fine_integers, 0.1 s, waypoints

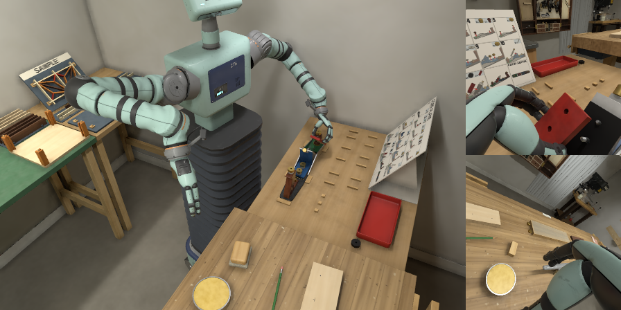R 396 -465 420, 0 0 -100, 87 -50 0, 81, tips 13 -10 103, 18 89 104, 3 90 105. L 288 346 102, 3 -67 -74, -100 -5 0, 43, tips 13 -11 105, 20 -67 105, 5 -67 106. Base. Camera 935 -827 1081, -56 54 -63, 72 70 -5
39625,-46505,42044,-27167,-15750,-79,8060,1263,-1036,10330,1783,8898,10428,340,8962,10528,28771,34602,10214,18413,-17537,7026,4284,1256,-1131,10456,2000,-6668,10530,496,-6681,10575,0,0,0

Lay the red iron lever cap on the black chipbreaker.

39702,-46514,42018,-27156,-15743,-80,8060,1258,-1031,10331,1785,8896,10429,337,8961,10529,28975,32872,8979,20246,-15376,8396,2808,1375,-3022,10157,1914,-5745,10416,552,-5861,10292,-34,-44,0
